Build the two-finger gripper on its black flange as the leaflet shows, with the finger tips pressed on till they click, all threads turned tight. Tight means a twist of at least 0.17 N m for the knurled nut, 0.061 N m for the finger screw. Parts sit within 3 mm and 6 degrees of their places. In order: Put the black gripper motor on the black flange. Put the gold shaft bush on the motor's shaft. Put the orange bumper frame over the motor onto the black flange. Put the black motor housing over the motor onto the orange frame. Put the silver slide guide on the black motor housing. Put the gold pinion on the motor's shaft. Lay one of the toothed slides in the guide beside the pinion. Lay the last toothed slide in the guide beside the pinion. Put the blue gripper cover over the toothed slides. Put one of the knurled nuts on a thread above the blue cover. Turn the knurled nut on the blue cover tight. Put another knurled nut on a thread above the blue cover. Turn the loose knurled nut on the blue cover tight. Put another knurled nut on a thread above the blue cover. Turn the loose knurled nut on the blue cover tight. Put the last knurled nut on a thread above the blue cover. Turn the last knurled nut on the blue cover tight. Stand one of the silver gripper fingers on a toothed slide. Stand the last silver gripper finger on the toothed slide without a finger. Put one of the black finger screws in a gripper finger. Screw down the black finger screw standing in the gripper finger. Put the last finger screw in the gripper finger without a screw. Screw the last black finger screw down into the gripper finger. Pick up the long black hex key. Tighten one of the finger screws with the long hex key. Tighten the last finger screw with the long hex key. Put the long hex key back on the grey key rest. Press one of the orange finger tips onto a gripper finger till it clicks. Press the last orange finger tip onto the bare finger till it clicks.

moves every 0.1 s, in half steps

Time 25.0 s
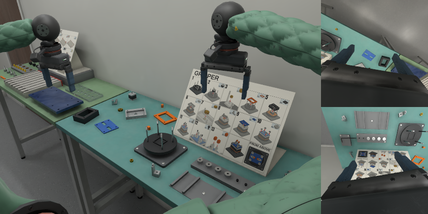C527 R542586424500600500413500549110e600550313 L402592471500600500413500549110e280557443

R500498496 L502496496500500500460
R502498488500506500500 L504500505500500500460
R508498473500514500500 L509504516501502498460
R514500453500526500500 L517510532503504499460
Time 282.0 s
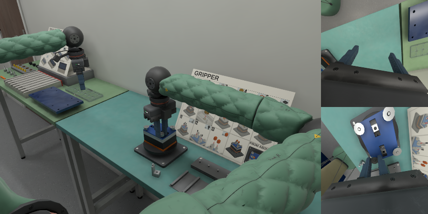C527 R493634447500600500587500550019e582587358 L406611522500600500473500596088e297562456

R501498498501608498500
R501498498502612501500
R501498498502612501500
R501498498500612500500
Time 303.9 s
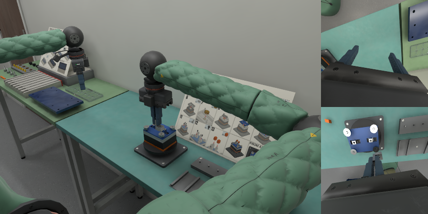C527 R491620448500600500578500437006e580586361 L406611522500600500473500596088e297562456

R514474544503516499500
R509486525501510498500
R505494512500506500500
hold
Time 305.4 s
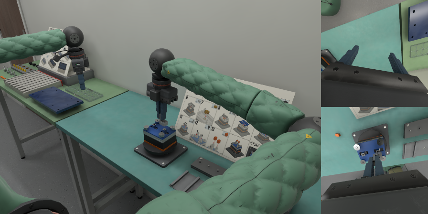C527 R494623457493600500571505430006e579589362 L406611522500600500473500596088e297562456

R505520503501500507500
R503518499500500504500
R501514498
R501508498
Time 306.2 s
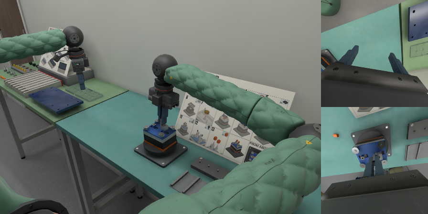C527 R495627458491600500571506430006e579593361 L406611522500600500473500596088e297562456

R495500497
R495502497
hold
R500498496500500496500
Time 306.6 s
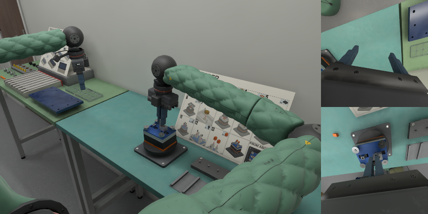C527 R494628458491600500571506430006e579593362 L406611522500600500473500596088e297562456

R502498496500500491500
R501500498501500487500
R501500498501500487500
hold
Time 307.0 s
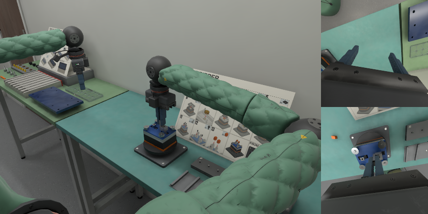C527 R494628458500600500572500430006e577591364 L406611522500600500473500596088e297562456

hold
hold
hold
R500502496
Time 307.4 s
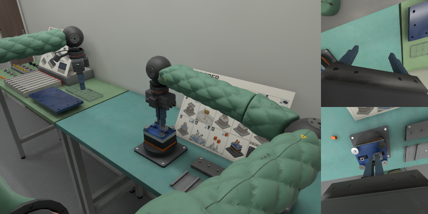C527 R494629458500600500572500430006e577590364 L406611522500600500473500596088e297562456

R500506496
R502508496
R502506496
R502504496
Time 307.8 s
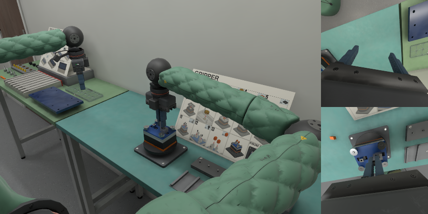C527 R494630458500600500572500430006e577591364 L406611522500600500473500596088e297562456

hold
hold
R502500496500500500510
R502500496500500500509
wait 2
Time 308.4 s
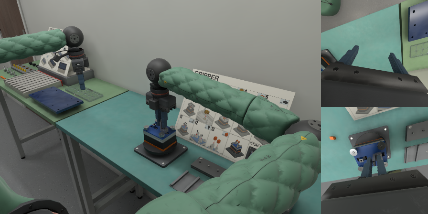C527 R494631458500600500572500430015e578592363 L406611522500600500473500596088e297562456

hold
hold
R499492497
R499482497
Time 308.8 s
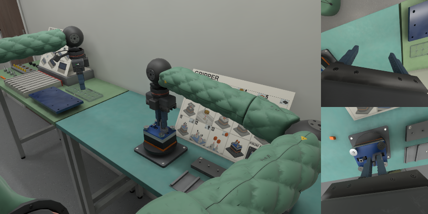C527 R494630458500600500572500430015e577591363 L406611522500600500473500596088e297562456

R499468497
R500456496
R504448493500498500500
R509442489500494500500e501468503
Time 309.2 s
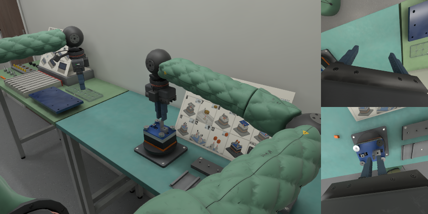C527 R494622457500600500572500431015e578587364 L406611522500600500473500596088e297562456

R514448478500488500510e509470491
R525460463500480500500e516488479
R534482446500468500500e525504463
R547498432500458500500
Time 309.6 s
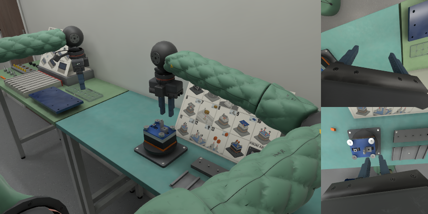C527 R500615449500600500584500446025e583583358 L406611522500600500473500596088e297561456

R556512419500450500500
R562522409500444500500
R564528405500442500500
R566528406500442500500
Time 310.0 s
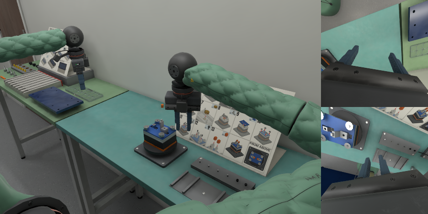C527 R514620430500600501599500485025e594586338 L406611522500600500473500596088e297561456

R566528406497440501500
R565530403497440501500
R565530403500440500500
R564528405500440500500
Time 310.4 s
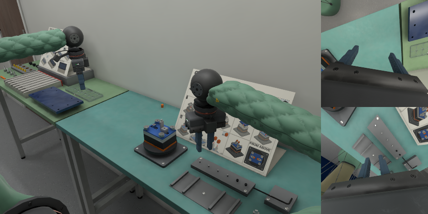C527 R528627410500600501596500529025e602589312 L406611522500600500473500596088e297561456

R567528404500440500500
R567530404500440500500
R566530406500440500500
R566530406498440499500
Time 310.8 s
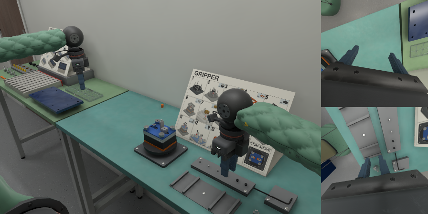C527 R543634389500600501573500568025e606589284 L406611522500600500473500596088e297561456

R562528409498444499500
R552528422499450502500
R544526437500460500500
R534524450500468500500
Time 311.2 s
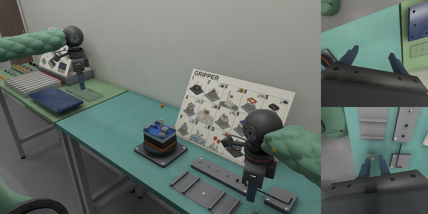C527 R554640374500600500545500589025e605587260 L406611522500600500473500596088e297561456

R521518466500478500500
R511514481
R505508491498496499500
hold
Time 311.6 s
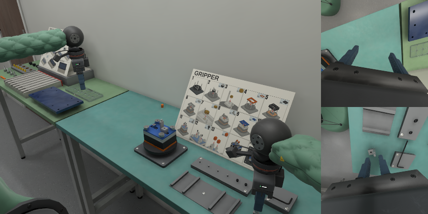C527 R556643371500600500538500592025e604587253 L406611522500600500473500596088e298561456

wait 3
R499498497
hold
R498498499
R498498499
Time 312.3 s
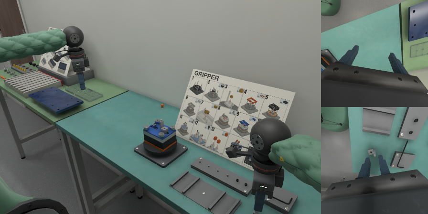C527 R556643370500600500538500592025e604587253 L406611522500600500473500596088e298561456

hold
hold
R496516498
R496534500
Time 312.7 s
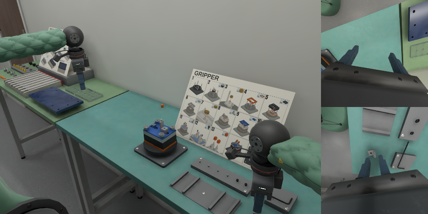C527 R556646371500600500538500592025e604587254 L406611522500600500473500596088e298561456

R498540499
R498538499
R498534499
R499528497
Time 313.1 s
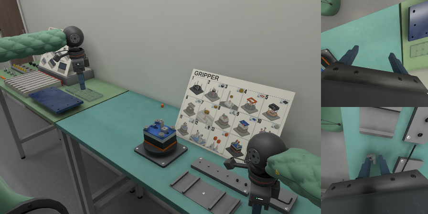C527 R556654371500600499538501592025e604590254 L406611522500600500473500596088e298561456

R499516497
hold
hold
R499498497502500501475
hold
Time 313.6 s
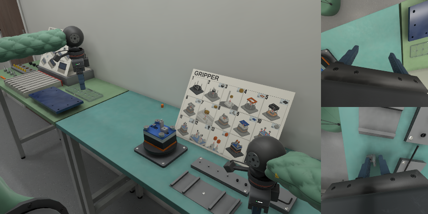C527 R556656371500600500538500592025e603590254 L406611522500600500473500596088e297561456

hold
hold
hold
hold
R500488500
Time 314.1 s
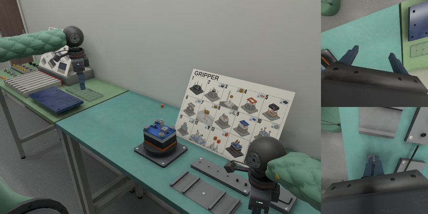C527 R556656371499600500538500592006e603590254 L406611522500600500473500596088e298561456

R498480499
R494472503500504500500
R488466514500510500500
R477458529500518500500
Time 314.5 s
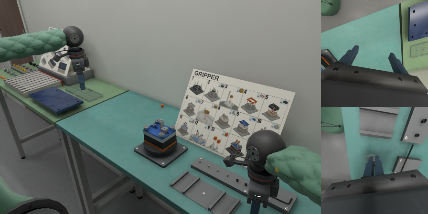C527 R555651372499600500542500591006e604590256 L406611522500600500473500596088e297561456

R468454542498526499500
R454452559500536500500e511510595
R444454572500544500500e510510615
R436454583501552498500
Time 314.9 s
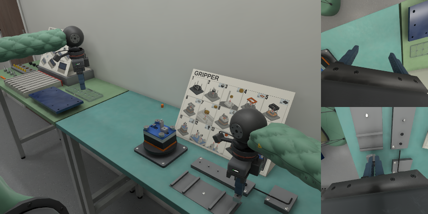C527 R545641385499600500564500577006e606591274 L406611522500600500473500596088e298561456

R433456589501556498500
R429454591500556500500
R428456588500556500500
R427454590502558501500e475502641
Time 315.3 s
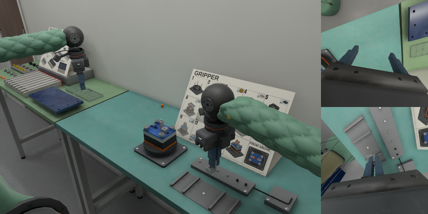C527 R530632404500600500590500544006e604594303 L406611522500600500473500596088e297561456

R430456589502558501500e469496636
R431454592502558501500e463492633
R432456590501558498500
R434456587501558498500
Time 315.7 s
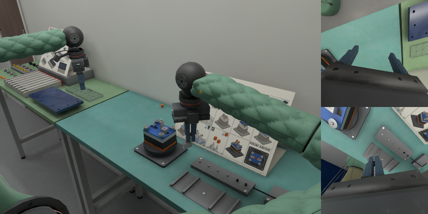C527 R515623424500600500600500502006e596591331 L406611522500600500473500596088e297561456

R431456588502558501500
R430454589502558501500
R430456589502556501500e435472613
R437462582501552498500e448436590
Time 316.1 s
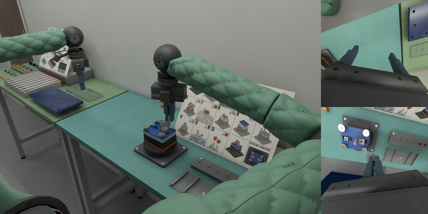C527 R500614444500600500592500461006e584587355 L406611522500600500473500596088e297560456

R443466574503548499500e452406579
R454478559502540501500e456434560
R465488547502532501500
R477510529502522501500
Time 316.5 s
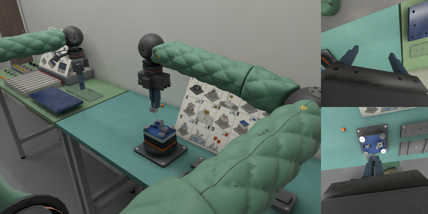C527 R489610458500600500576500435006e575573367 L406611522500600500473500596088e297560456

R489520517502512501500
R497526505
R498526499500502500500
R499518497
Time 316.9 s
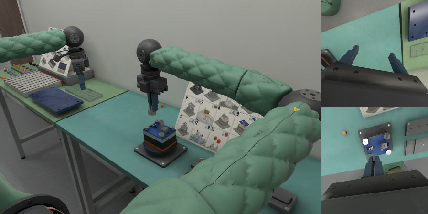C527 R487615461500600500572500430006e574575369 L406611522500600500473500596088e297560456

R499512497
R499504497
hold
hold
hold
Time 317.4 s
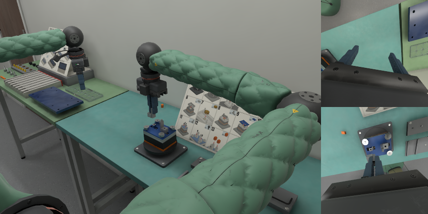C527 R487617461500600500572500430006e573576370 L406611522500600500473500596088e297560456

hold
R502496496
R503496495
hold
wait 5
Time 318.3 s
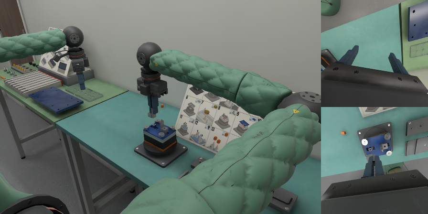C527 R487617461500600500572500430006e574576369 L406611522500600500473500596088e297560456

R502506501500500496500 Le516512509
R504516502502500492500
R503522504500500491500
R503520504500500491500
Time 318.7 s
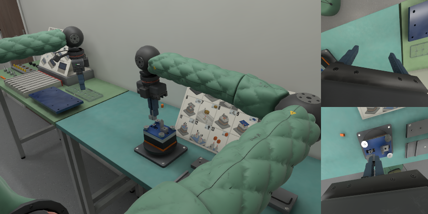C527 R488621462505600500571497430006e573577371 L406611522500600500473500596088e297562456

R504524502500498491500
R504522502501498494500
R503516499500500496500
R501514498
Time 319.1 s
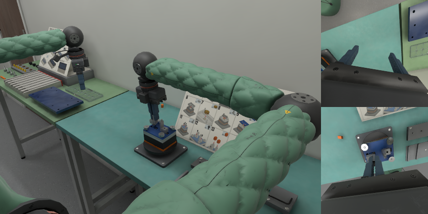C527 R488626463510600500572493431006e571578372 L406611522500600500473500596088e297562456

R499508497
R499504497
R502500496
R505498496
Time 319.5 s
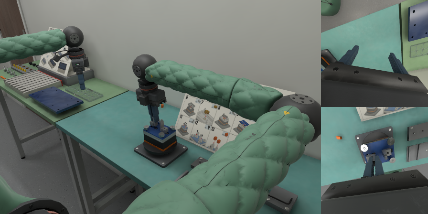C527 R488627463510599500572493431006e571579372 L406611522500600500473500596088e297562456

R506498497
R505500498
hold
hold
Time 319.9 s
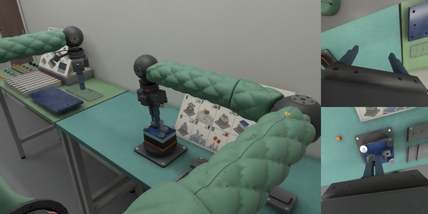C527 R489628463510600500572493431006e572579372 L406611522500600500473500596088e297562456

R502498496502500505500
R502500496501500510500
R502502496501500514500
R501500498500500512500
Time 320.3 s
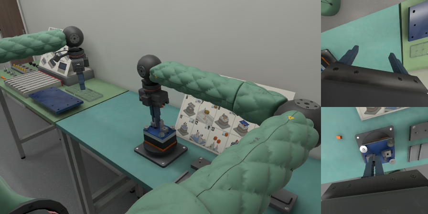C527 R489628463505600500572497431006e573582370 L406611522500600500473500596088e297562456

R499498497501500507500
hold
hold
hold
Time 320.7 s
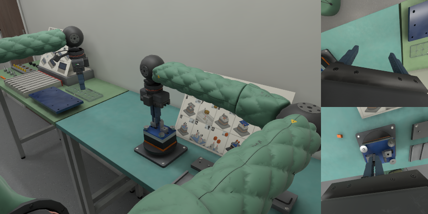C527 R489629463500600501572500431006e574583369 L406611522500600500473500596088e297562456

hold
R502502496
R502506496
R499508497
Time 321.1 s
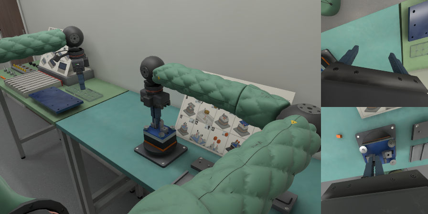C527 R489630463500600501572500431006e574584369 L406611522500600500473500596088e297562456

R499506497
hold
R502498496
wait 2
R499500497500500500510
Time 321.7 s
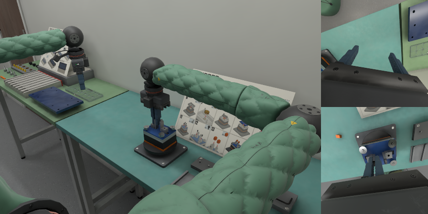C527 R489631463500600501572500431006e574584369 L406611522500600500473500596088e297562456

R499500497500500500509
hold
hold
R502494496
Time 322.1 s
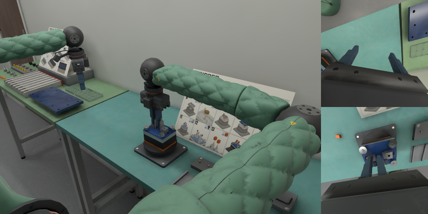C527 R489631463500600500572500431015e574584369 L406611522500600500473500596088e297562456

R502484496
R499472497
R499460497
R502450496
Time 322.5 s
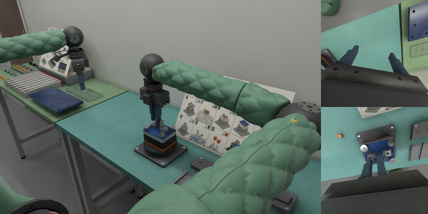C527 R489626463500600501572500431015e574582369 L406611522500600500473500596088e297562456

R509446491500496500500
R517448482500492500509
R531462469500486500500
R545482461500478500500
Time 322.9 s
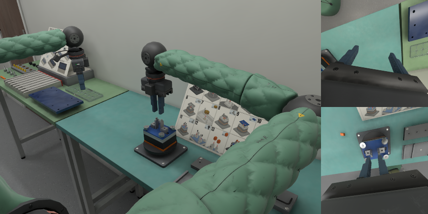C527 R492616459500600501576500435024e577577366 L406611522500600500473500596088e297562456

R561504447499468502500
R572522435499462502500
R582538426500458500500
R586544422500456500500e548524412
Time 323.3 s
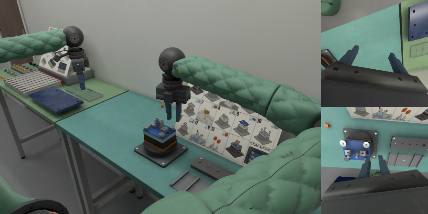C527 R508621447500600501591500458024e588581350 L406611522500600500473500596088e297562456

R587546420500454500500 Le514502508
R587546420500454500500e543526401
R586548422498456499500e538522402 Le514508508
R591542422500454500500e534516398
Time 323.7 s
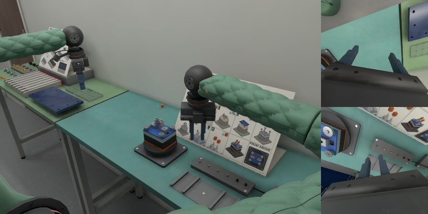C527 R524630433500600501599500487024e599584326 L406610522500600500473500596088e297560456

R587550420500454500500e528520399
R585544424500456500500
R578546429500460500500
R571542438500464500500
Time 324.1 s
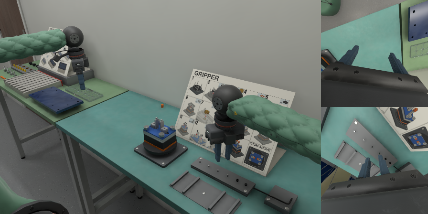C527 R545642415500600501597500523024e605588303 L406611522500600500473500596088e297561456

R555538450500470500500
R541530463498478499500
R524522477498488499500
R513514489500494500500
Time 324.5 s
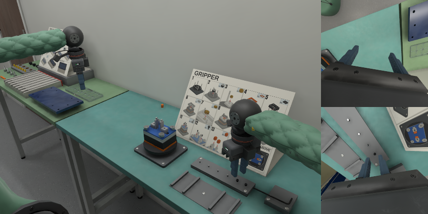C527 R554649407500600500592500539024e606590291 L406611522500600500473500596088e297561456

R506506494
hold
hold
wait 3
R498498499
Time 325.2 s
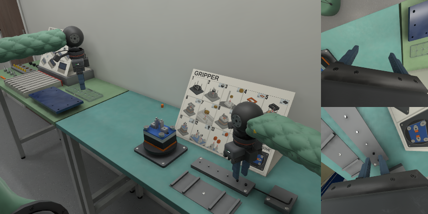C527 R555650406500600500591500540024e606590290 L406611522500600500473500596088e297561456

hold
R498498499
hold
hold
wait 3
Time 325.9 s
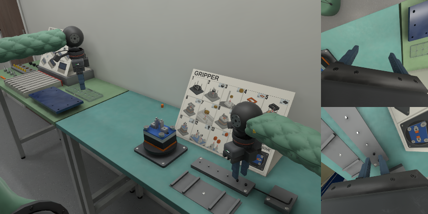C527 R555650406500600500591500540024e606590291 L406611522500600500473500596088e297561456

R499512497
R500526496
R500530496
R501522498
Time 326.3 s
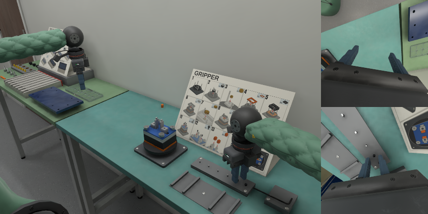C527 R555655406500600500591501540024e606592290 L406611522500600500473500596088e297561456

R501512498
hold
hold
R498496499501500498476
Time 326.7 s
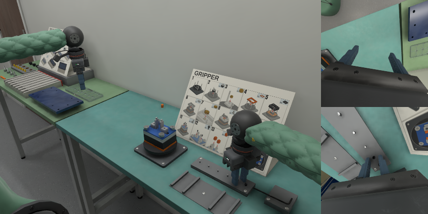C527 R555657406500600500591500540024e606593290 L406611522500600500473500596088e297561456

hold
hold
hold
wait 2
R499490497
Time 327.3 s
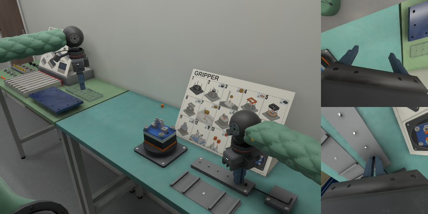C527 R555657406500600500591500540007e606593291 L406611522500600500473500596088e297561456

R499480497e499490513
R495470502
R488464509500498500500
R475456520500494500500
